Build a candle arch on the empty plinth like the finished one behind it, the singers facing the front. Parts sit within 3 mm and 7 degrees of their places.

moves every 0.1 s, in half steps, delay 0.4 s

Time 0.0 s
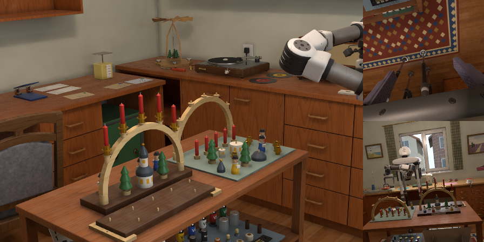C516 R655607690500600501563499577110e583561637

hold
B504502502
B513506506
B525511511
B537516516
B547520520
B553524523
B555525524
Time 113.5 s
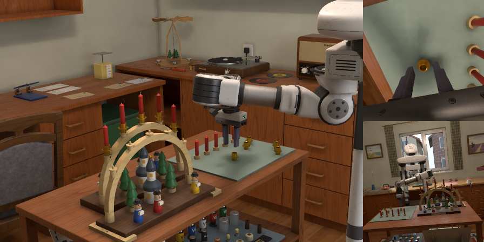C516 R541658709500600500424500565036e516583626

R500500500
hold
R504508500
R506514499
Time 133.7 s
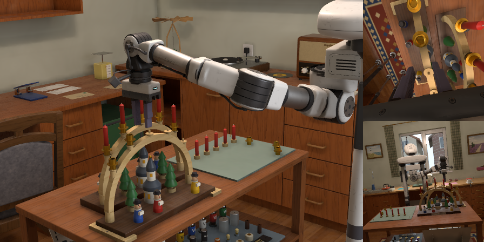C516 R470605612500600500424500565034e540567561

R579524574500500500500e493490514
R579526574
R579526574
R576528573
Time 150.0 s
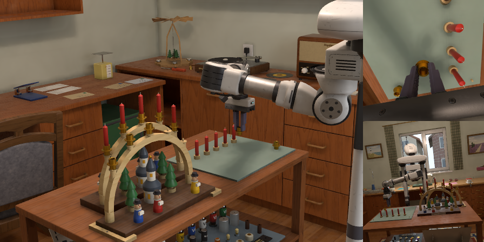C516 R547647733500600501424500565020e521575645

R446454412
R445454415
R445456415
R444458413
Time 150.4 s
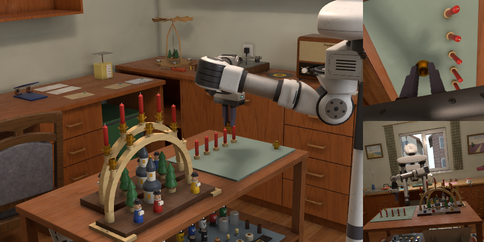C516 R536637714500600500424499565020e519569623

R446458412
R446458412
R446460412
R443460411
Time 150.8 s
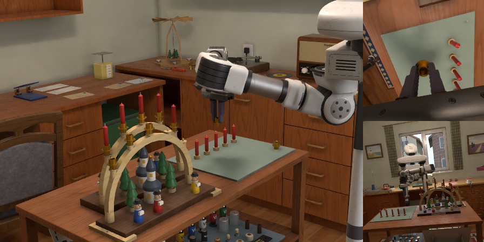C516 R524627695500600500424499565020e521566603

R443460411
R443462411499500498500
R443464411
R443466411500500500500
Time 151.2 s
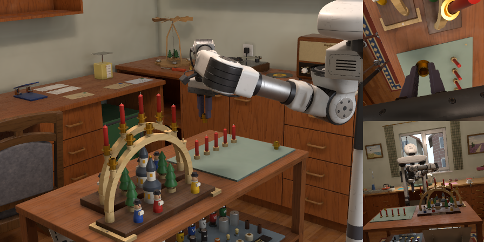C516 R513619678500600500424499565020e525564589

R445466411
R445470411
R449478420
R457488432
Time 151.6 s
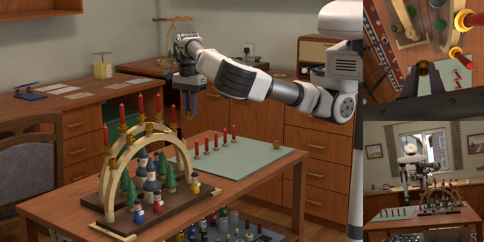C516 R499609656500600500424500565020e533564572

R471498454
R482508475
R493508490
R498502496
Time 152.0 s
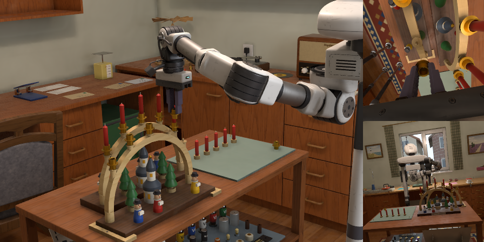C516 R488604637500600500424500565020e538565565

hold
hold
R499512503
R500524504
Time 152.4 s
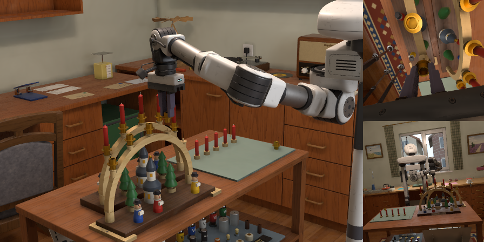C516 R485605632500600500424500565020e539566563

R500528504
R499526503
R500522500
R500516500
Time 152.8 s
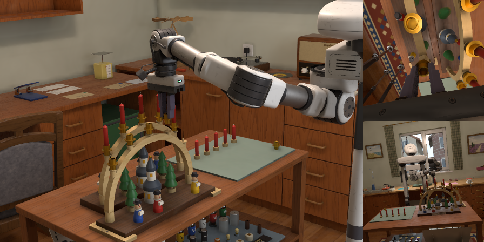C516 R485606632500600500424500565020e539566563

R500508500
R500504500
hold
hold
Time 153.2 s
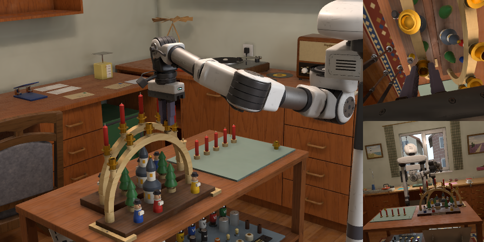C516 R485612633500600500424500565020e538569563

R500502500500500500514
hold
hold
hold
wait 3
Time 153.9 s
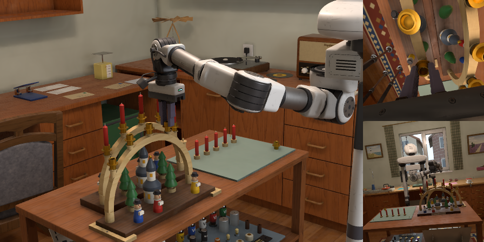C516 R485612633499600500424500565021e538569562

hold
R500486500
R503472501
R515466513
R529472531
R549488551
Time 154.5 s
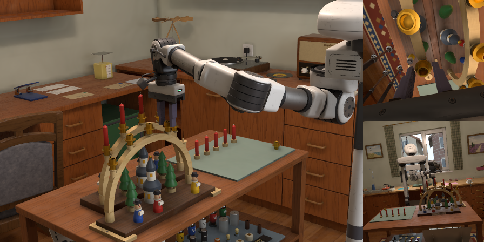C516 R485612633500600500424500565034e538569563

R566502569
R573514575
R574522577
R573526575e482488534
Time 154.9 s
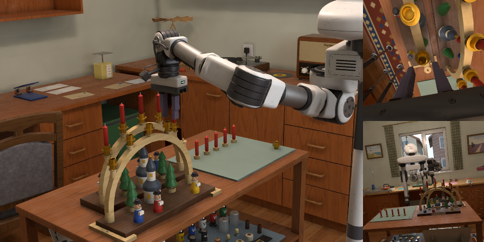C516 R489606637499600500424500565034e538565565

R573528575
R573530575
R573532575
R573534575
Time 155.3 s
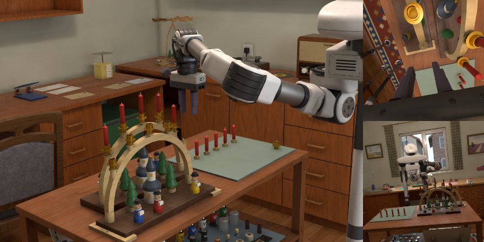C516 R505609654499600500424500565034e534563571

R571534576
R570534574e465518575
R571536571500500500500e461534581
R572538573e470522585
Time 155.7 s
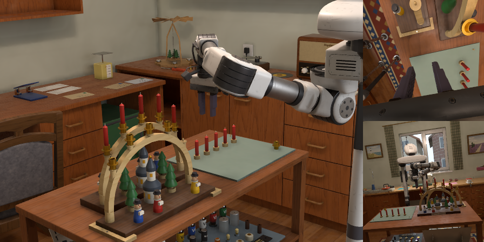C516 R519615668500600500424500565034e530562580

R570540574e479512590
R570538574
R569540572
R569542572
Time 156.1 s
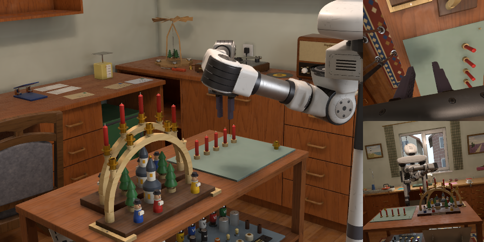C516 R537624686500600500424500565034e521565601

R569542572
R569542572
R569544572
R568546570
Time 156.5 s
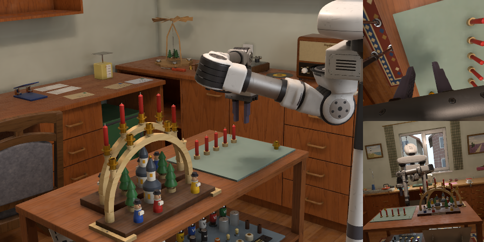C516 R552633703500600500424500565034e519567623

R568546570
R567548571
R564552566
R556552556
